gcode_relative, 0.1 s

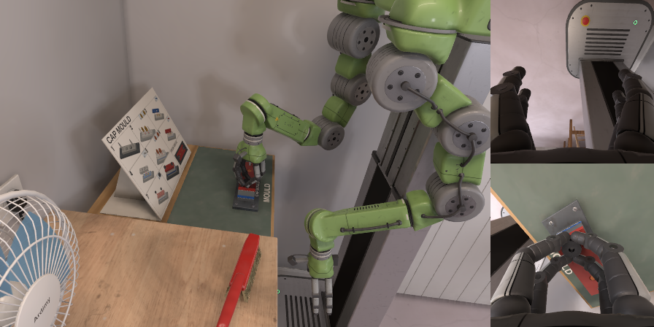R 340 -54 887, 0 0 -100, 87 -50 0, 0, tips 19 -10 145, 18 6 146, -18 7 145, -18 -7 145. L 98 190 695, -17 0 -99, 0 -100 0, 126, tips 18 74 147, 18 -74 147, -18 -74 147, -18 74 147. Base. Camera 368 857 1520, -1 -85 -53, -99 -5 10

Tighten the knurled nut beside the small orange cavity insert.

T1 G91 G1 X0.0 Y0.0 Z0.0 A0.0 B0.0 C1.8 S0.0
T1 M100 (thumb) 0.3 -1.4 0.8
T1 M100 (index) 0.0 2.2 1.3
T1 M100 (middle) 0.0 2.2 1.2
T1 M100 (ring) 0.0 -2.4 1.3
